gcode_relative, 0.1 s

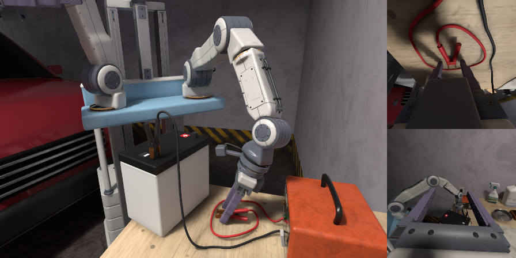R 552 -252 519, 47 88 -7, 85 -47 -24, 80. L 723 31 16, -25 -31 -92, 77 -64 0, 44. Camera 1124 -248 411, -85 41 -32, 44 90 -3

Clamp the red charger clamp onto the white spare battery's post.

T2 G91 G1 X0.0 Y0.0 Z0.0 A0.0 B0.0 C0.0 S0.4
